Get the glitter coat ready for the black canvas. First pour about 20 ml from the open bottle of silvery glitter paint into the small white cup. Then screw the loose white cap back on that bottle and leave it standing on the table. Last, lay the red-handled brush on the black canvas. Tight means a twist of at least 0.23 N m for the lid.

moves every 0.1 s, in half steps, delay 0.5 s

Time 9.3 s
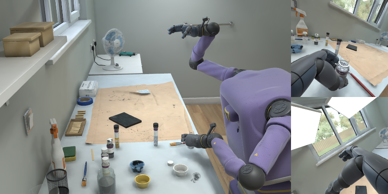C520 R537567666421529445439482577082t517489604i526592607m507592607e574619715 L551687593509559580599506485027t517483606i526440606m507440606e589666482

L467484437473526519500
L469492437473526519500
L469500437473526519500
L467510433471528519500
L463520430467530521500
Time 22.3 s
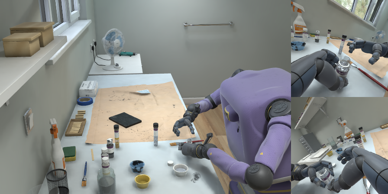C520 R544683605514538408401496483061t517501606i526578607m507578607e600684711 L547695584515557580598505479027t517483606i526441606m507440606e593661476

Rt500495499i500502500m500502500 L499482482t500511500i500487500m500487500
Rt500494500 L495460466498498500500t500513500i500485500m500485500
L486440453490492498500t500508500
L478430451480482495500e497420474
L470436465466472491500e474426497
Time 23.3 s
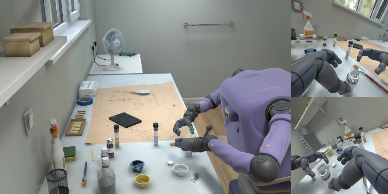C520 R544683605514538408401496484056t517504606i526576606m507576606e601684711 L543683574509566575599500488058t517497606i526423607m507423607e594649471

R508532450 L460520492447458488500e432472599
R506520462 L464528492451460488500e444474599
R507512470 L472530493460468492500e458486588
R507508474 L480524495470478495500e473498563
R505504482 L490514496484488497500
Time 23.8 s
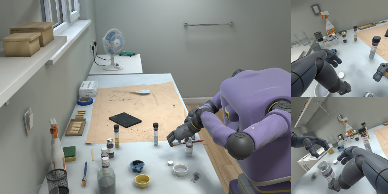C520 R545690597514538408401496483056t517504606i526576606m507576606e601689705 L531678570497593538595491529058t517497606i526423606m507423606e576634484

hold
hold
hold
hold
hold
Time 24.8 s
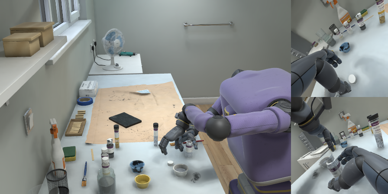C520 R546695587514538408401496484056t517504606i526576606m507576606e602697694 L523686567500600500582500558058t517497606i526423606m507423606e562629509

hold
hold
hold
hold
hold
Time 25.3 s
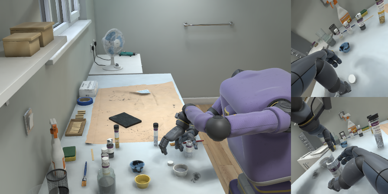C520 R546695587514538408401496484056t517504606i526576606m507576606e602697694 L523686567500600500582500557058t517497606i526423606m507423606e562629509

hold
hold
hold
hold
hold
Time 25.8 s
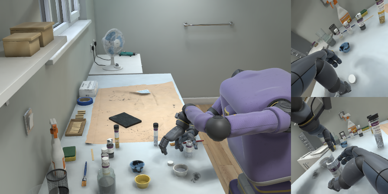C520 R546695587514538408401496484056t517504606i526576606m507576606e602697694 L523686567500600500582500557058t517497606i526423606m507423606e562629509

hold
hold
R504500496t500503499i500495500m500495500 L502522500t500495500i500505500m500505500
R506502494 L502548498
Rt500504500i500495500m500495500 L502562498i500505500m500505500
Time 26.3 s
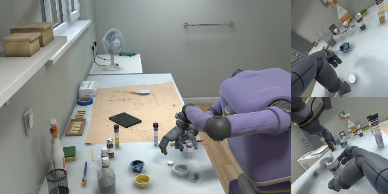C520 R546695587514538408401496484056t517504606i526576606m507576606e602697694 L523686567500600500582500558058t517497606i526423606m507423606e562629509

R502498498t500505500i500495500m500495500 L502560498t500496500i500505500m500505500
Rt500505500i500495500m500495500 L502548500t500496500i500505500m500505500e500524508
Rt500505500i500495500m500495500 L502532500t499496500i500505500m500505500
Rt500504500i500495500m500495500 L502514500t499496500i500505500m500505500
Rt500504500i500495500m500495500 Lt500496500i500505500m500505500
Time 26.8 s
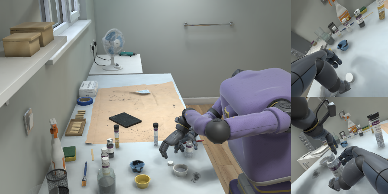C520 R547696586514538408401496484050t517506605i526572606m507572606e602697693 L523693567500600500582500558050t517493606i526427607m507427607e562633509

Rt500504500i500495500m500495500 Lt500496500i500505500m500505500
Rt500504500i500495500m500495500 Lt500496500i500505500m500505500
Rt499504500i500495500m500495500 Lt500496500i500505500m500505500
Rt500499500i500498500m500501500 Lt500495500i500505500m500505500
Rt500509498i500495498m500498499 Lt500495500i500505500m500505500
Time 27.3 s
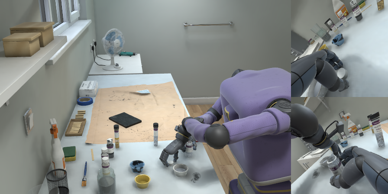C520 R547696586514538408401496484036t517513605i526565606m507565606e603697693 L523703567500600500582500558038t517488606i526434607m507434607e562639510

Rt501519496i500489496m500495498 Lt500495500i500505500m500505500
Rt502526493i500484494m500492497 Lt500499500i500501500m500501500
Lt501490498i500506498m500503499
Ri500483493m500490497 Lt502480494i500511495m500506497
Lt502474491i500516492m500509496
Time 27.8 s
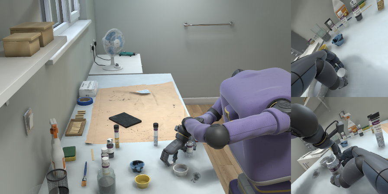C520 R547696586514538408401496484031t517514606i526560607m507560607e603697693 L523703567500600500582500558024t517482606i526442607m507442607e562639510

Lt502476492
Lt502475492i500517493m500510497
hold
hold
hold
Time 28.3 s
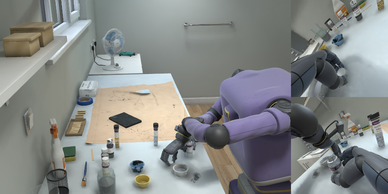C520 R547696586514538408401496484027t518518605i526560606m507560606e603697693 L523703567500600500582500558019t517479605i526444606m507444606e562639510

hold
L504476500
L504452500500498500500
L508426504500496500500
L514412509500492500500e496456506
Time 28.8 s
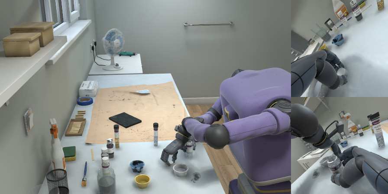C520 R547696586514538408401496484026t518517605i526560606m507560606e603697693 L523703567500600500582500558019t517479606i526445607m507444607e562639510

L531412521500486500500e493440522
L548420534500480500500e492424542
L558428544500478500500e496410554
L564438547500478500500e503406564
L570464549500482500500e505428566
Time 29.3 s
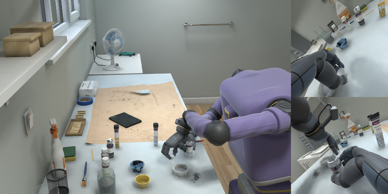C520 R547696586514538408401496484026t518517605i526560606m507560606e603697693 L524692567500600500581500559019t517479606i526445607m507444607e562635509

L570490549500486500500e505452568
L552510536500492498500e500484552
L529522521500496498500e497504534
L512516507e497510514
L506504502
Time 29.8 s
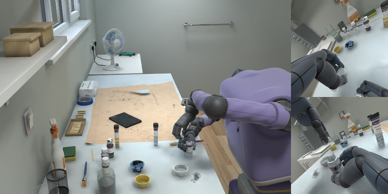C520 R547696586514538408401496484026t518517605i526560606m507560606e603697693 L538673578499600500568500573019t517479606i526445607m507444607e562613521

L504500500500500500500
hold
hold
hold
hold
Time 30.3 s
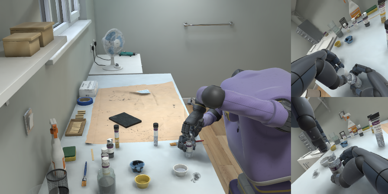C520 R547696586514538408401496484026t518517605i526560606m507560606e602697693 L547676585500600500564500577019t517479606i526445607m507444607e562607533

Rt500524493
hold
hold
L502500500
L502504502
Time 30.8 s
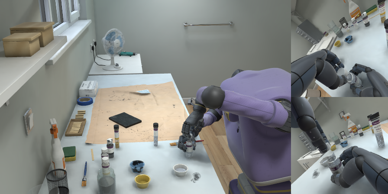C520 R547696586514538408401496484026t518517605i526560606m507560606e602698693 L547676585500600500564500577019t517479606i526445607m507444607e562608533

L502508502
L502510500
L502512498
L502512498
L502510500500506500500
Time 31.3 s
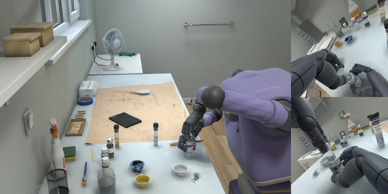C520 R547696586514538408401496484026t517517605i526560606m507560606e602698693 L547676585500600500564500577019t517479606i526445607m507444607e562608533

L502510500500516500500t501475491
L502512498500530500500
L502514498500542500500
L502512500498564500500
L502512500498586500500e510486444
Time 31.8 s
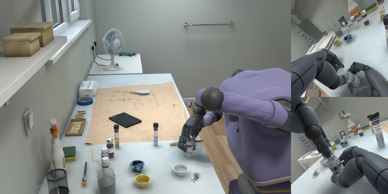C520 R547696586514538408401496484026t517517605i526560606m507560606e602698693 L547679585500600500564500577019t517479606i526445607m507445607e561610534

L500510498498596500500e515486431
L502500500498596500500e517496419
L502500500500596500500e520504415
Re498498500 L502500500500596500500
L502500498500594500500
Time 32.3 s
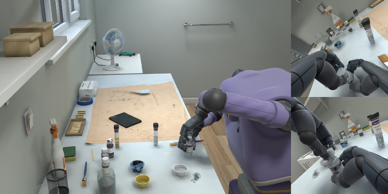C520 R547696586514538408401496484026t517518605i526560606m507560606e602698693 L547681585500600500590500544018t517479605i526444607m507444607e562609528

L504502500500590500500e524494451
L502502500500576500500
L502500500500556500500
L502502500500546500500e508472508
L502502500500544500500
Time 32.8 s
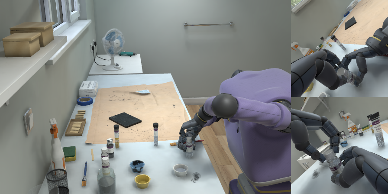C520 R546695586514538409401496484026t517518605i526560606m507560606e602698693 L547681586500600500590500457018t517479605i526444607m507444607e567607508

L502502500498540500500
L502502498498536500500e498494508
L502500500500536500500e491534484
L502500500500536500500t501476492i500517492m500510496e487568469
L502502498500534500500e487578467
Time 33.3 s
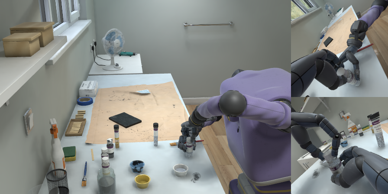C520 R547696586514538408401496484026t517518605i526560606m507560606e602697693 L547682586500600500551500414018t517479605i526445607m507445607e572602502

L504500498500534500500e489578472
L504500500498544500500e485590485
L502500500498562500500e482608499
L502500498500574498500e479600519
L504502498500584498500
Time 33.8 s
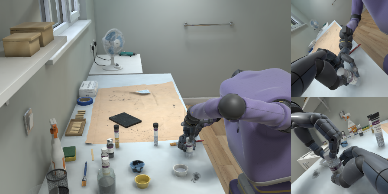C520 R547696586514538408401496484026t517517605i526560606m507560606e602698693 L547682586500600500519500402018t517479605i526445606m507445606e571605500

L504502500498594500500
L504500500498598500500
L504500498498590500500e475510575
L504500498500556500500
L502500498500522500500
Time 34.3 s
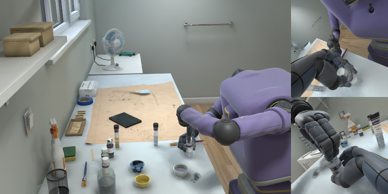C520 R547696586514538408401496484026t517518605i526560606m507560606e603697693 L547682586500600500467500406018t517479605i526445606m507445606e567628498

L502500498
hold
R502496500
hold
hold
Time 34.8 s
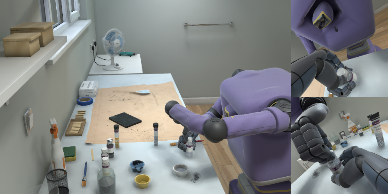C520 R547696586514538408401496484026t517518605i526560606m507560606e603697693 L548682586500600501414500449018t517479605i526445606m507445606e561634513

hold
hold
Rt502528491i500480492m500489496 L502498500498506500500t501485496i500510496m500506498
Rt502533489i500477490m500487496 L502498498498510500500t500497500i500502500m500501500
Rt503533487i500476489m500486495 L500498498498508502500t500502500i500498500m500498500
